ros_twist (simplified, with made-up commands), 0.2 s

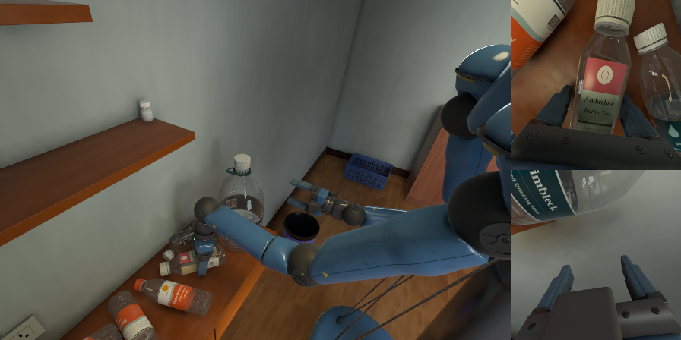R 475 -140 163, 100 1 0, 0 0 100, 78. L 644 204 21, 11 14 -99, 78 -63 0, 74. Camera 245 600 760, 39 -73 -56, -86 -50 6

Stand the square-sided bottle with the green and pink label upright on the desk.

right_twist: {linear: {x: 0.000, y: 0.000, z: 0.000}, angular: {x: 0.00, y: 0.00, z: 0.00}}
right_gripper: {position: 0.078}
left_twist: {linear: {x: 0.001, y: -0.001, z: -0.002}, angular: {x: 0.00, y: 0.00, z: 0.00}}
left_gripper: {position: 0.072}
